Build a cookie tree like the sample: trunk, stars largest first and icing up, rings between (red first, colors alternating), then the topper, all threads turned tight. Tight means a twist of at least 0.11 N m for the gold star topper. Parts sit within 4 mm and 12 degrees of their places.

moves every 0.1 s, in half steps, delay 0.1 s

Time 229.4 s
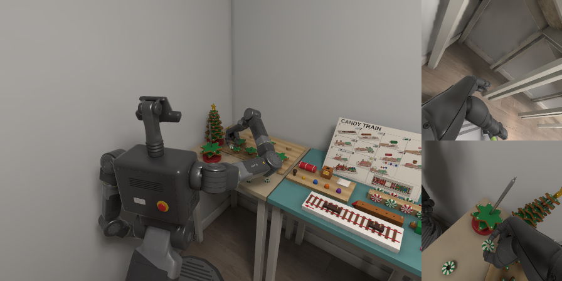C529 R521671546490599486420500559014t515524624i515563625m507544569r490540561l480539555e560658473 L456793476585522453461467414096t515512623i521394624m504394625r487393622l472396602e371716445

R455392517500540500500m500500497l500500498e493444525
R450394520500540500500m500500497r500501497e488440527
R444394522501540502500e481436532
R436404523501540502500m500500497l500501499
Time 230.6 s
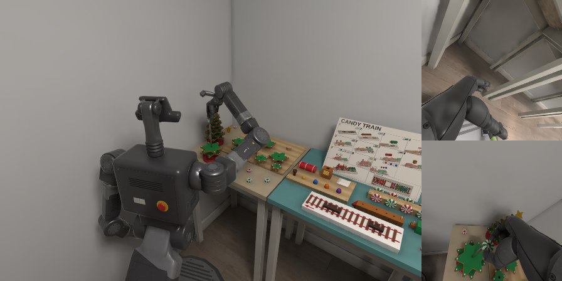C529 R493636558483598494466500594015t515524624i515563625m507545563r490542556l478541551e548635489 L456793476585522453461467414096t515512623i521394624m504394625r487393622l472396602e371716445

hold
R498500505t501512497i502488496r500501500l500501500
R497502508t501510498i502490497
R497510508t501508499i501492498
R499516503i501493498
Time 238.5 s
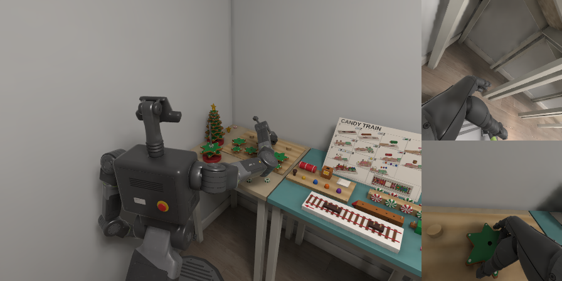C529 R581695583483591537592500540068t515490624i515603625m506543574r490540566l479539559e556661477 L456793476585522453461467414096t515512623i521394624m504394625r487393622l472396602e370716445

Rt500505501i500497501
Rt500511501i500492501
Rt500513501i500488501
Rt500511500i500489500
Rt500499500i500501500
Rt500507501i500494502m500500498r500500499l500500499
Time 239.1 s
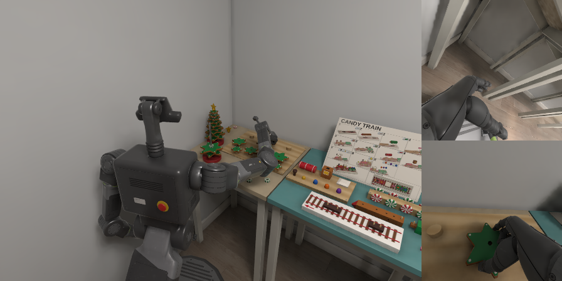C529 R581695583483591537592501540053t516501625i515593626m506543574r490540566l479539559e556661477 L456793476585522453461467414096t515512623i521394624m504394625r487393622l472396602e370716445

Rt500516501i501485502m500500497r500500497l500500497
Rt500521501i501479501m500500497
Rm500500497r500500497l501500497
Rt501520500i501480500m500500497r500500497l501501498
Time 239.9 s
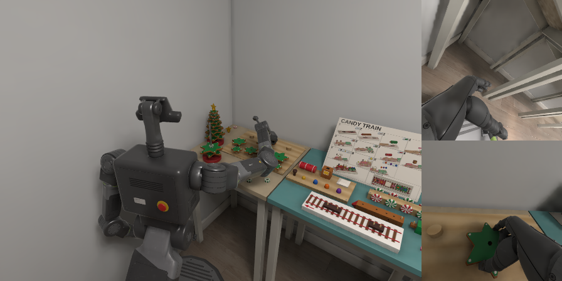C529 R581693583483591537592501540050t515502625i515592626m506543567r491540560l479540554e557660477 L456793476585522453461467414096t515512623i521394624m504394625r487393622l472396602e370716445

R478430494502486499500
R463416490500474500500m500500497l500501498
R450414485500464500500
R443414483500458500500m500501498r500501499l500501499e521470484
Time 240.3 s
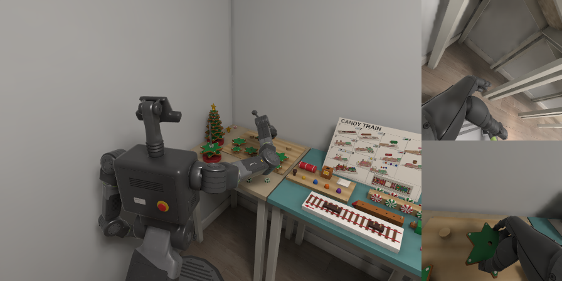C529 R578682582481591536588500548050t515502625i515592626m506543565r490541557l479540552e559657476 L456793476585522453461467414096t515512623i521394624m504394625r487393622l472396602e370716445

R438418483500458500500
R436422482498458501500
R433424481498458501500m500501500r500502499l500501499
R430424480500456500500
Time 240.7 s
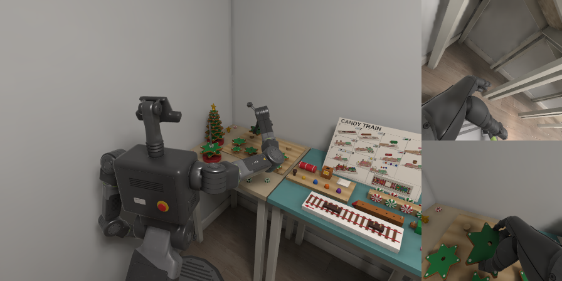C529 R564665578471591528569500572051t515502625i515592626m506544563r490541557l478541551e562651473 L456793476585522453461467414096t515512623i521394624m504394625r487393622l472396602e370716445

R427426477500456500500
R422428475500458500500
R416430473500458500500
R412436473500458500500
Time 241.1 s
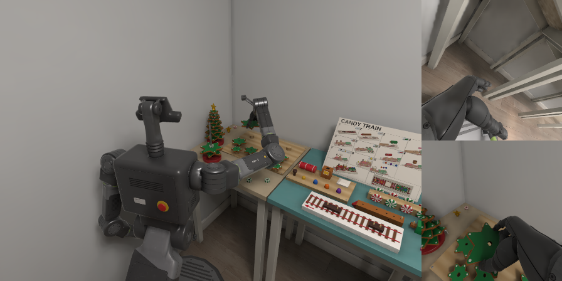C529 R552652574465591520549500587051t515502625i515592626m506545563r490543556l478542550e562647474 L456793476585522453461467414096t515512623i521394624m504394625r487393622l472396602e371716445

R407440473498458501500
R402446475498458501500
R397450475500458500500e482478523
R393462474501458502500e480482524
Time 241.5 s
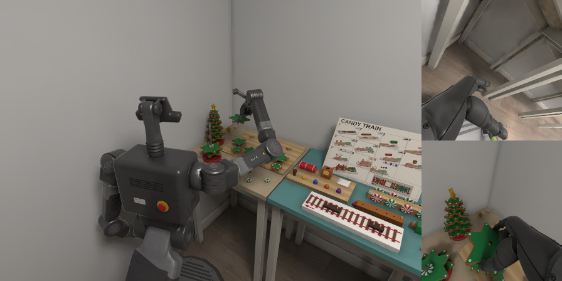C529 R534641568461592509522500598051t515502625i515592626m506545563r490543556l478542550e560643478 L456793476585522453461467414096t515512623i521394624m504394625r487393622l472396602e371716445

R391470475501458502500
R391480475498458501500
R392488477498458501500
R396496477500460500500
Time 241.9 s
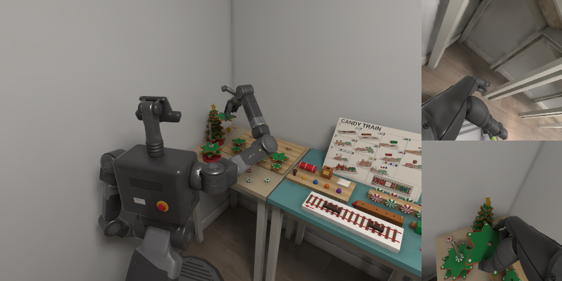C529 R513635563460591498494500600051t515502625i515592626m506545563r490543556l478542550e555641483 L456793476585522453461467414096t515512623i521394624m504394625r487393622l472396602e371716445

R406506480500462500500
R432514484500472500500
R459516491501482502500
R483512496
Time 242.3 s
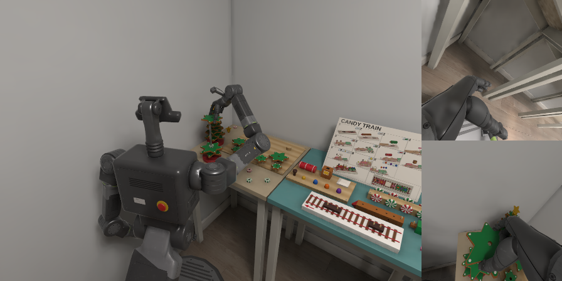C529 R494636558462592487468500595051t515502625i515592626m506545563r490543556l478542550e548643489 L456793476586522453461467414096t515512623i521394624m504394625r487393622l472396602e371716445

R495504498
hold
R500498500
hold
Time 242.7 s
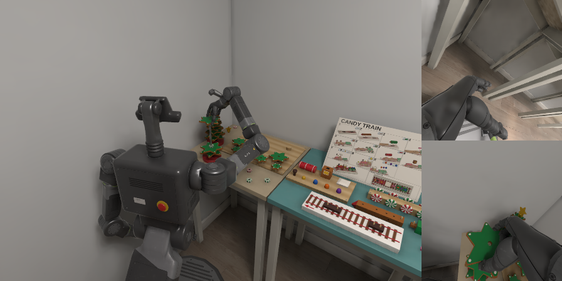C529 R493637558461591487466499594051t515502625i515592626m506545563r490543556l478542550e548644489 L456793476585522453461467414096t515512623i521394624m504394625r487393622l472396602e371716445

hold
hold
R502500499
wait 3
R497498499499500494500
R497498499502500488500
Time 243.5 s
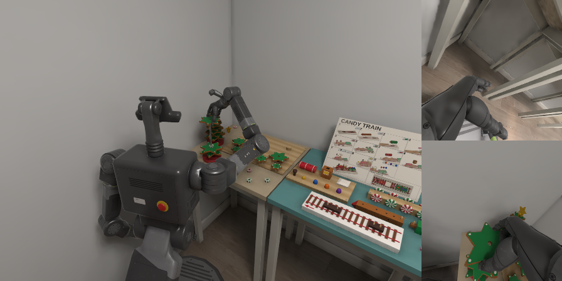C529 R493638558461591487466499594051t515502625i515592626m506545563r490543556l478542550e548644489 L456793476585522453461467414096t515512623i521394624m504394625r487393622l472396602e371716445

R495498498503500486500t502520500
R495502498503500488500
R496508500
R498514501
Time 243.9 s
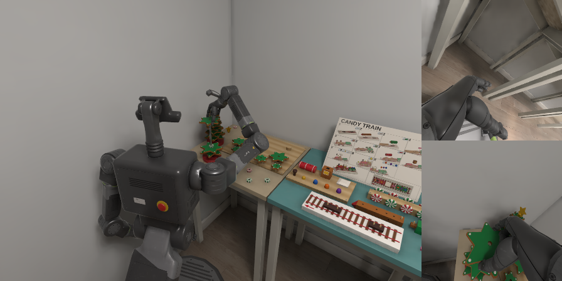C529 R493638558469594488466501594051t516502625i515592626m506545563r490543556l478542550e548642489 L456793476585522453461467414096t515512623i521394624m504394625r487393622l472396602e371716445

R500520500
R499522498
R499524498
R500526500
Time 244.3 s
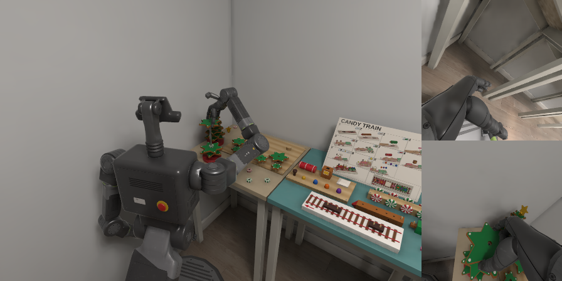C529 R493642558470595488466501594051t516502625i515592626m506545563r490543556l478542550e548644489 L456793476585522453461467414096t515512623i521394624m504394625r487393622l472396602e371716445

R500540500
R500560500
R500578500
R500588500
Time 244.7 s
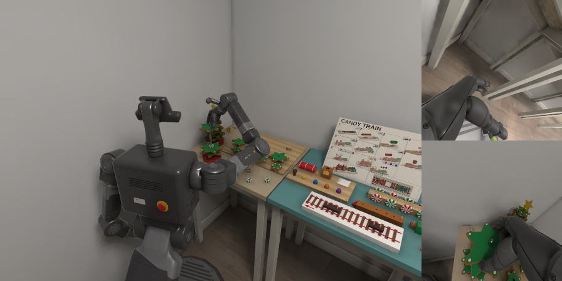C529 R493650558470595488466501594051t516502625i515591626m506545563r490543556l478542550e549649487 L456793476585522453461467414096t515512623i521394624m504394625r487393622l472396602e371716445

R500594500e513552475
R499594498
R499578498
R500560500t500520500
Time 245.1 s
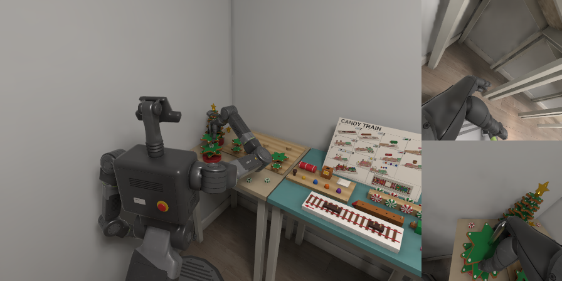C529 R493670558470595488466501594051t516502625i515591626m506545563r490543556l478542550e552662482 L456793476585522453461467414096t515512623i521394624m504394625r487393622l472396602e370716445

R498540501
R498524501
hold
R500502500
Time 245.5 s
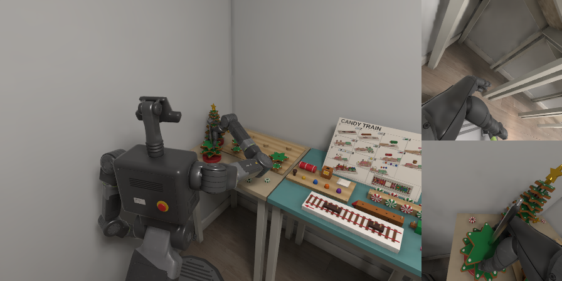C529 R493677558470595488466501594051t516502625i515591626m506545563r490543556l478542550e551665480 L456793476585522453461467414096t515512623i521394624m504394625r487393622l472396602e370716445

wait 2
Rt500515500i501486500
Rt500505500i500495500
Rt500499500i500501500
R500496500
R499484498
R498470501
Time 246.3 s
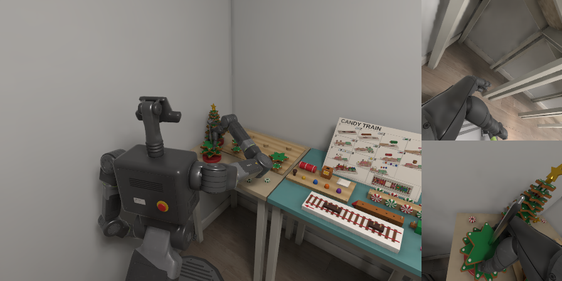C529 R493678558470595488466501594054t516500625i515594626m506545563r490543556l478542550e552665480 L456793476586522453461467414096t515512623i521394624m504394625r487393622l472396602e370716445

R502452506502500499500
R509442516501502497500
R522436541500504496500t500498500i500502500m500499505r500498504l500498504
R530434563500508496500t500497500i500503500m500500506r500499504l500499503
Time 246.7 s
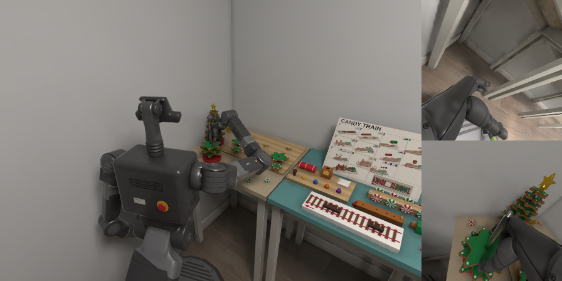C529 R493670559470595489467501594053t516501625i515593626m506545563r490543556l478542550e551661482 L456793476586522453461467414096t515512623i521394624m504394625r487393622l472396602e370716445

R514440577501514493500t499497499i500503499m500500506r500498507l501498505
R488448579505518491500m500500506l501499502
R450466572504524489500m500499505r500500503l500500502
R425484559504530489500t500499500i500501500r500500502l500500502
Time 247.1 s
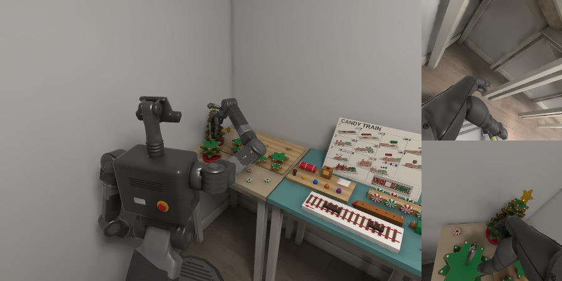C529 R496659573473596492474501597057t515498625i515596626m506545570r490541563l479540555e544649491 L456793476585522453461467414096t515512623i521394624m504394625r487393622l472396602e370716445

R403512538502534490500r500500502
R399536520503536492500m500500501e444502526
R404562500502534495500r500500502l500500502e455522517
R416578488503534497500
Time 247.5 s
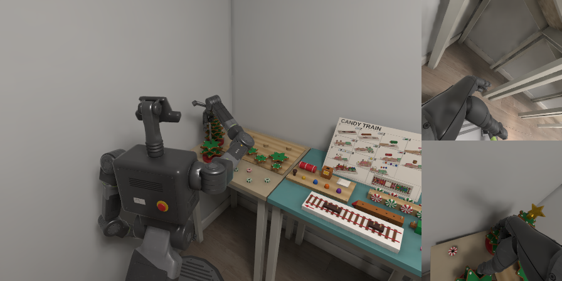C529 R478661582479598499498501600059t515497624i515597625m506544574r490541565l478540557e529647500 L456793476585522453461467414096t515512623i521394624m504394625r487393622l472396602e371716445

R432592479501532497500
R445596474500530496500l501500501
R455596472500526496500
R463588475500522496500
